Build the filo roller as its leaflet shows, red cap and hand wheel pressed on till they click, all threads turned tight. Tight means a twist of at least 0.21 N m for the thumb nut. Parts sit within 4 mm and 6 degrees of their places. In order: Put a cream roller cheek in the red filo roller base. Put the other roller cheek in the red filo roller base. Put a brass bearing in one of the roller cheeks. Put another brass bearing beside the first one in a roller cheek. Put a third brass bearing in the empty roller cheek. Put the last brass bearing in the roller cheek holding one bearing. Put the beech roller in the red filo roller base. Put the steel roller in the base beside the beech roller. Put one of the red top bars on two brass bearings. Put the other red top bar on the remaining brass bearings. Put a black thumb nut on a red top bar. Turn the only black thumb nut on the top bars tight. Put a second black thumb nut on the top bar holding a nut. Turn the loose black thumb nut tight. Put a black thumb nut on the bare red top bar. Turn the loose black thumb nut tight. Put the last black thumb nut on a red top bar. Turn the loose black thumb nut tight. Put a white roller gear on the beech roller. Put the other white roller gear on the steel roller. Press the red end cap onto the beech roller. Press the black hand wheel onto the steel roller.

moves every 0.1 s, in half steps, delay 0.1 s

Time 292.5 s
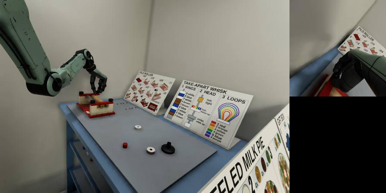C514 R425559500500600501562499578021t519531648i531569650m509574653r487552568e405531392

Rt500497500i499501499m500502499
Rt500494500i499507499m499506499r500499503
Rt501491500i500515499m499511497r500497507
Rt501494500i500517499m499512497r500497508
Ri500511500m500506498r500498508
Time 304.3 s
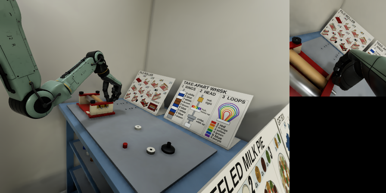C514 R457559461500600500569501573016t520538648i531573649m507573649r487549571e413542365

Rt503531487m499485493r500501497
Rt503530488i497486495
Rt503528489i498487495m500486494r500502498
Rt503527490m500487494
R500498500500502500500
R500498500500516500500i497488496
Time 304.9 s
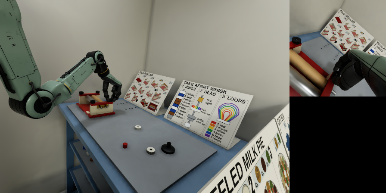C514 R457559461500600500569500572016t520538648i531573649m507573649r487552567e413542365

R500498500500532500500t502526490
R500498500500540500500
R502498500500540500500
R502498498500540500500t507526491
R502498498500540500500
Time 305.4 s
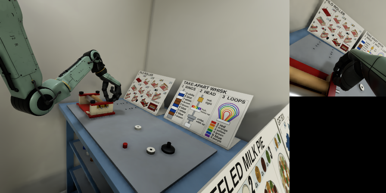C514 R457559462500600500588500548016t515538647i531572649m507574650r487552567e412541368

R503498497498528500500
Rt510527490
R501498496
hold
R501498496500502500500
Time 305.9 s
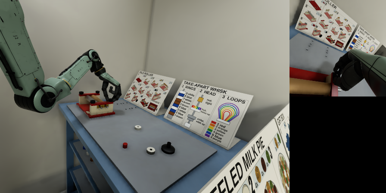C514 R457559462500600500594500534016t515538648i531572649m508574650r487552567e411540372

R501498496500516500500
R501498496500532500500t511528490m500485494
R503498497498526500500
hold
R501498496
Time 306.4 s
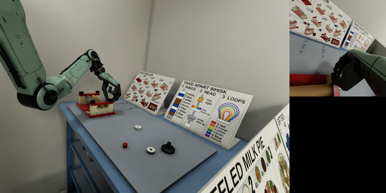C514 R457559462500600500598500519017t515538648i531572649m509575650r487552567e411539375

Rt512527490
Rt510521493i498491497m499488495
Rt504508498i499497499m499495498
Rt499500500i500501500m500501500
Rt500499500
Ri500501500
Rt501500500m500501500
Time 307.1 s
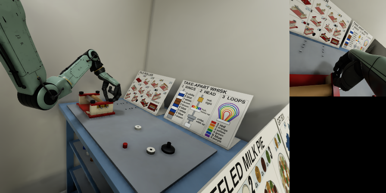C514 R457559461500600500598500519020t515536648i532574650m509576650r487552567e411539376

Rt500498500i499502500m500503500
Rt501494500i499506500m500506500r500499503
Rt503490500i499511499m500509499r500497507
Ri500510500m500508500r500497508
Rt503496501r500498508
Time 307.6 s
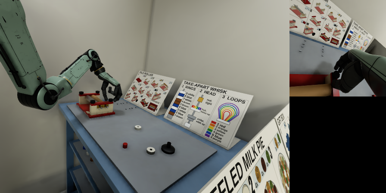C514 R457559461500600500598500518036t517528648i531583649m509583650r487549572e411539376

Ri500502501r500500505
Rr500500504
Rm499500500
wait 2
R500498500
R500486500
